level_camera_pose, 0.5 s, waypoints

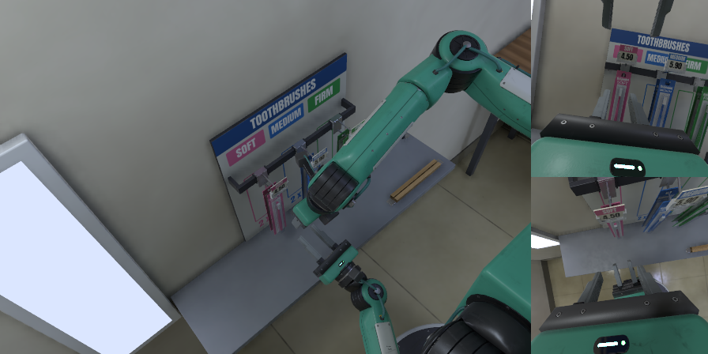R -6 842 513, -24 92 30, 78 0 62, 64. L -11 962 524, -66 -35 67, 72 -2 69, 35. Base. Camera 1217, -10 80 60, 99 13 0
R499710378476592530578500562064 L497740381434465567572498569035 B500500500

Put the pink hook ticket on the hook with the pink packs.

done
